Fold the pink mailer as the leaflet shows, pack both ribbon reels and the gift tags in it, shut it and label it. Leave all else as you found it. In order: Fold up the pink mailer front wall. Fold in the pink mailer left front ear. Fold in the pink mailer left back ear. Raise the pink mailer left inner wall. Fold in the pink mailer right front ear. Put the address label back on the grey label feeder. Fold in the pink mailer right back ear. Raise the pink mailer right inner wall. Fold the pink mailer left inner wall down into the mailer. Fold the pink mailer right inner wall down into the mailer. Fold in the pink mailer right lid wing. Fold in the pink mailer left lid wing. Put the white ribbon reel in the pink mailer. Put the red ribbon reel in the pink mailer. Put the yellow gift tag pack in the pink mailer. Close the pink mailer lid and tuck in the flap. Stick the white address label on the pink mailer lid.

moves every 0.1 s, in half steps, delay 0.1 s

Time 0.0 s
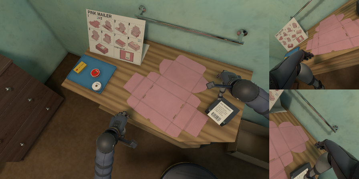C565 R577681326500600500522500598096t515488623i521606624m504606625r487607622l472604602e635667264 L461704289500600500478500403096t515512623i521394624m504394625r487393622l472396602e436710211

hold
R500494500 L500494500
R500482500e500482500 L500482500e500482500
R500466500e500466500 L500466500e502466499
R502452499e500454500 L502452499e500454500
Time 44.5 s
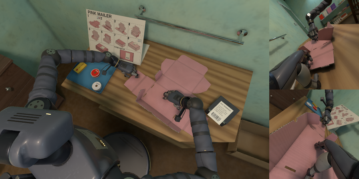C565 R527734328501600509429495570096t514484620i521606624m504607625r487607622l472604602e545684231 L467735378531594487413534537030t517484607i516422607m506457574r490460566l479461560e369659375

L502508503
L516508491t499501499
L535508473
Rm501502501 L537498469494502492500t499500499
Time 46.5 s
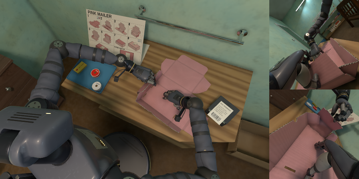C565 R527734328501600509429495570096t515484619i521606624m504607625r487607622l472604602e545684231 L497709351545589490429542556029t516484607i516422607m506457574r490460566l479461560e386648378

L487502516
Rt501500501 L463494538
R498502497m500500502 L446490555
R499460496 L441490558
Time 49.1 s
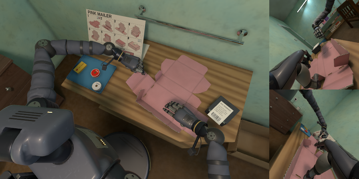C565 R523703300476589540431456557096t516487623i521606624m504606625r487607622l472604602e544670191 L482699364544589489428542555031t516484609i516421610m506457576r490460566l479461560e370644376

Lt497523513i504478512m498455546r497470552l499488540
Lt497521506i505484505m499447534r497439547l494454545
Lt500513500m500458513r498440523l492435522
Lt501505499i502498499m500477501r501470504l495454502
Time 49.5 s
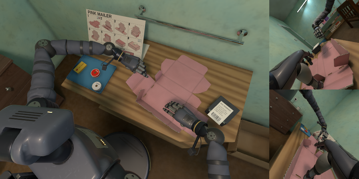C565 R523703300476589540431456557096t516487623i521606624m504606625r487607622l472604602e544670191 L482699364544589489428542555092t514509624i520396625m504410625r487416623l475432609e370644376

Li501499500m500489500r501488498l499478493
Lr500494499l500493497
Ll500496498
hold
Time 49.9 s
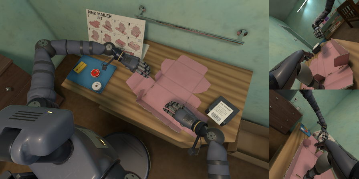C565 R523703300476589540431456557096t516487623i521606624m504606625r487607622l472604602e544670192 L482699364544589489428542555096t515512623i521394624m504394626r487394622l472396602e370644376

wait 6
Ri499500500m500493500r500499500
Ri497500500m500470495r500480501l501492504
Ri496500500m501447475r501448487l503463506
Ri496500500m502450459r502438457l507439486
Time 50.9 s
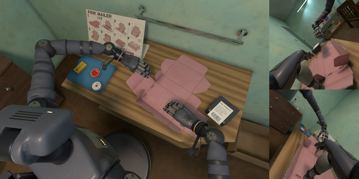C565 R523703300476589540431456557092t516487623i519606624m504583623r488592623l473598605e544670192 L482699364545589489428542555096t515512623i521394624m504394626r487393622l472396602e370644376

Ri497500500m502472458r502461448l506449460
Rr501488463l504476457
Rr501499489l500497472
Rm500500497r500500498l500500492
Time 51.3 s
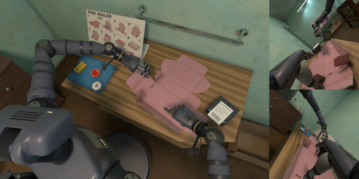C565 R523703300476589540431456557072t516487623i515605624m506544576r490540569l479538567e544670191 L482699364544589489428542555096t515512623i521394624m504394626r487393622l472396602e370644376

Rr500500498l501500498
Rr500501497l501500498
Rr500500498l500500498
Rr500500498
Rr500500499l500500499
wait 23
R495504489501498502500t500506501i500494501 L532494473505498511500
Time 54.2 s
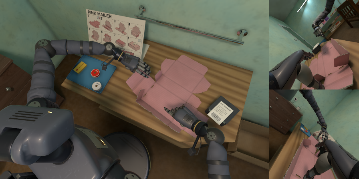C565 R523703300476589540431456557072t516487623i515604624m506544575r490540566l479539559e544670192 L482699364544589489428542555096t515512623i521394624m504394626r487393622l472396602e370644376

R490510478505498504500t500512501i500488501 L564490445512494524500
R491516472508498504500t500513501i500488500 L580490432516492530500
R491516472509496506500t500511498i500493498 L578496433516492530500
R487514475506496505500t500511492i500491487 L570514439517492527500
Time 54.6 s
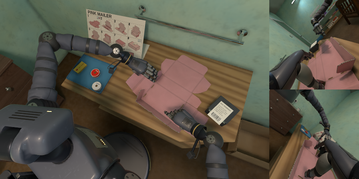C565 R521705296473586543431452554052t516500624i515590625m506544575r490540566l479539559e542668187 L495698354529596498420525555096t515512623i521395624m504394626r487393622l472396602e394624374

R485514479506496505500t500514483i500488482 L559536449517492527500
R486512480506496505500t500511489i500493492 L544560465513494522500
R490512478506498505500t499509497i500494499m500500498r500501498l500501499 L529580475508496514500
R490512478505498504500t499500498i500500499m501500500r500501500l500501500 L515592487505498507500
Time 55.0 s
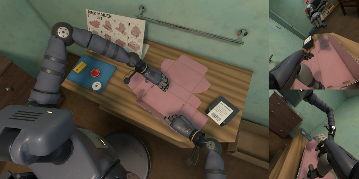C565 R518708291469583546432446550030t516516610i515579612m506544575r490540566l479539559e541667183 L505708344511599509415505553096t515512623i521395624m504394626r487393622l472396602e419615364

R489510481505498504500t500504498i501495496m500500499r500500499l500500499 L505594494
R490510482505498504500t501510497i502489495m500500497r500500497l500500497 L502584496
R491510484505498504500t500497501i500502500m500500501r500500501l500500501 L502570496
R491508484503496505500t500495498i499506499m500500502r500500502 L502554499
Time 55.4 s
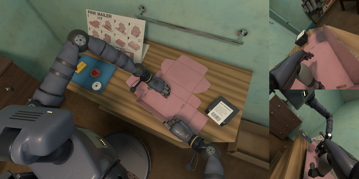C565 R516710287466580549433443547018t516523609i517570608m506544572r490540564l478539557e539665180 L507727343509599510415502552096t515512623i521395624m504394626r487393622l472396602e427627364

R492508486502496503500t500493498m500500502l500500502 L500542500
R494508487504498502500 L499532498
R493506490l501500500 L500524500
R497504495 L498524501
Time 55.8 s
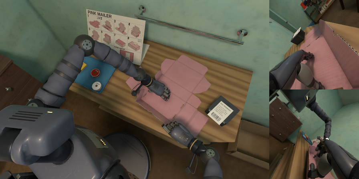C565 R515711284463578551433440544029t516516607i516578608m506544574r490540566l478539560e539664178 L507734343510599511415503552096t515514622i521395624m504395625r487393622l472396602e428631364

R501502502 L497524502t500498501
Lt500497501m500498500
hold
Lt500496501m499497500
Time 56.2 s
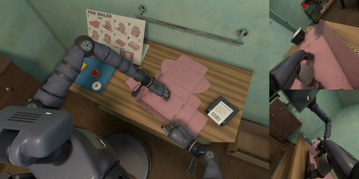C565 R514712283463578551433440544030t516516607i516578608m506544574r490540566l479539560e539664178 L508734342510599511415503552096t515514622i521395624m504395625r487393622l472396602e428631364

hold
R503502505 Lt501495502i499499500
R506502508 Lm500497501
Lt501494502m500496501
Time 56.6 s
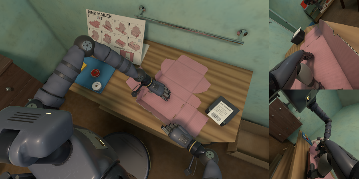C565 R514712284463578551433440544030t516516607i516578608m506544574r490540566l479539560e539664179 L507734342510599511415503552096t515514622i521394624m504395625r487393622l472396602e428631364

hold
hold
R505540511e499530513 L497530502i501500500
R510578518e494560523 L497536502t501494501
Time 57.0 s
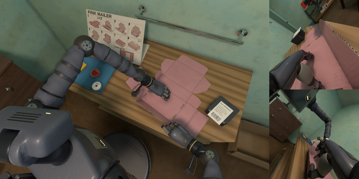C565 R515714285463578551433440544030t516516607i516578608m506544574r490540566l479539560e539667180 L507734343510599511414503552096t515513623i521394624m504394625r487393622l472396602e428631364

R509584520e491566526 Lm499496500
R513566518e492550523 L497538502
R522526521 Lt502492502m499495500
R534488525 Lt502493501
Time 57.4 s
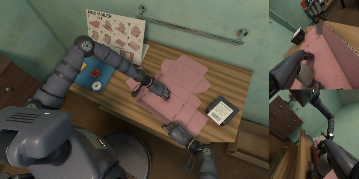C565 R517727288463578551433440544030t516516607i516578608m506544574r490540566l479539560e537678185 L507734342510599512414503552096t514514622i521394624m504394625r487393622l472396602e429631363

R541468535 Lt502494501
R541466545 Li500501500
R537472557 Lm499495501
R531478566 Lt502493502
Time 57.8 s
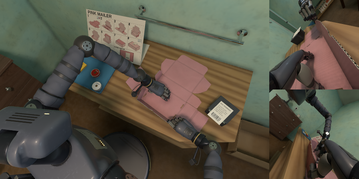C565 R523721294463578551433440544030t516515607i516578608m506544574r490540566l479539560e539679189 L507734343510599512414502552096t515514622i521394624m504394625r487393622l472396602e429631363

R519486569497500500500 Li499501501
R509494569495502496500t499501499e515514556 Li500500501
R496502564494502495500e513508547
R484504557494502492500
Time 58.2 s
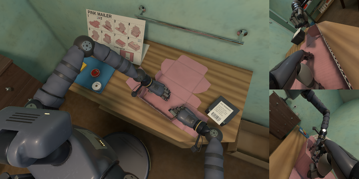C565 R525718309465580549432443546030t516516607i516578608m506544574r490540566l479539560e542684203 L507734342511599512415503552096t514514622i521395624m504395625r487393622l472396602e429631364

R472506544495502493500 Lt502493502
R466506531494502495500 Lm500493500
R463508524494502495500 Li500498500
R463508516497502495500 Lt503494501
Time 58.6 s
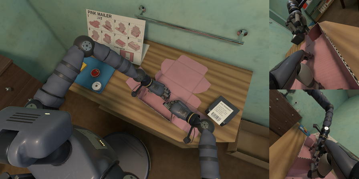C565 R518718316470584546430448549029t516516607i516578608m506544574r490540566l479539560e543685208 L507734342511599512414503552096t515514622i521395624m504394625r487393622l472396602e429631364

R465508505498502497500
R466508497496500498500 Lm499493500
R472510495
R479510495
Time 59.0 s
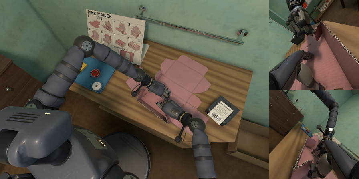C565 R510719315472585544429451550029t516516607i516578608m506544574r490540566l479539560e543685207 L507734343510599512415503552096t515514622i521394624m504393625r487393622l472396602e429631363

R489508498
hold
Lm500497500
Rt500499500 Lm500498500
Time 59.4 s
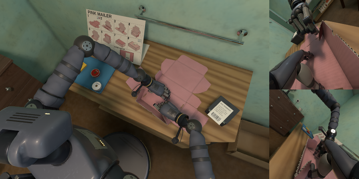C565 R508720314472585544429451550029t515516607i516578608m506544574r490540566l479539560e543685206 L507734343510599512414502552096t515514622i521394624m504391625r487393622l472396602e429631363

hold
Lm500499500
R506506505 Li500501500
R509508506t501500500 Lm500500501
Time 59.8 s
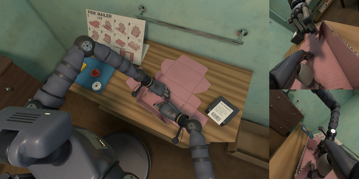C565 R508720315472585544429451550030t515516607i516578608m506544574r490540566l479539560e542685206 L507734343510599512414502552096t515514622i521394624m504391624r487393622l472396602e429631363

Li500502501
Li500503501
Lt502494502i500502501m500501501
Li500501500
Li500502500m500501501
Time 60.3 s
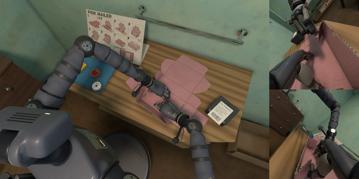C565 R509721315472585544429451550030t516516607i516578608m506544574r490540566l479539560e542685206 L508734342510599512414502552096t515515621i521395624m504392625r487393622l472396602e429631363

L493536505t502493502i500502501m501501502
Lt502492502i500504501
R502504506 Li500505502
Li499505501m500502501
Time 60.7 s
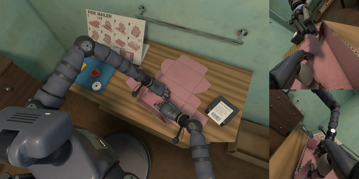C565 R509720315472585544429451550030t516516607i516578608m506544574r490540566l479539560e542685206 L508734343510599512414502552096t516514622i521396625m504392625r487393622l472396602e429631363

Lt501494501i499506501
Lm500503501
Li500508502
hold
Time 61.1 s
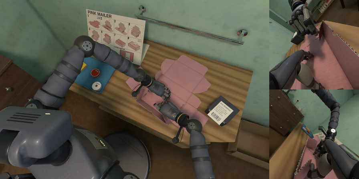C565 R508721315472585544429451550030t516516607i516578608m506544574r490540566l479539560e542686206 L508734343510599512415503552096t515515621i521397624m504392625r487393622l472396602e429631363

Li500509503m501504502
Lt501493502i500510503
Li500511502
R505504504 L494536502i500510502
Lt500492502m500504501
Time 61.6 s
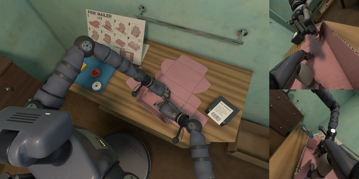C565 R508721315472585544429451550030t516516607i516578608m506544574r490540566l479539560e542686206 L508734343511599511414503552096t515516621i521398625m504393626r487393622l472396602e428632364

Li500510502
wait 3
Li500511503
hold
Li501510502
